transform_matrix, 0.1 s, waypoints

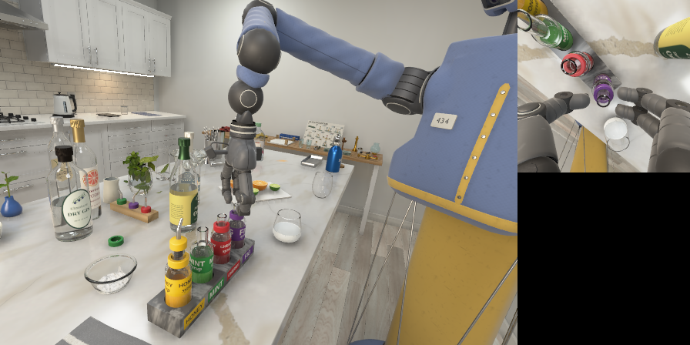R 718 -180 146, 0 -3 -100, -13 -99 3, 40, tips 0 -33 158, 15 29 160, -15 30 160. Base. Camera 967 364 423, -46 -84 -29, -88 46 9
matrix: 0.991 -0.132 -0.003 0.718 -0.132 -0.991 -0.027 -0.180 0.001 0.027 -1.000 0.146; gripper: 0.040; thumb: 0.000 -0.033 0.158; index: 0.015 0.029 0.160; middle: -0.015 0.030 0.160
base: 0.000 0.000 0.000

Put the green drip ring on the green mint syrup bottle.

matrix: 0.937 -0.349 -0.013 0.772 -0.350 -0.936 -0.030 -0.189 -0.002 0.033 -0.999 0.166; index: 0.015 0.030 0.160
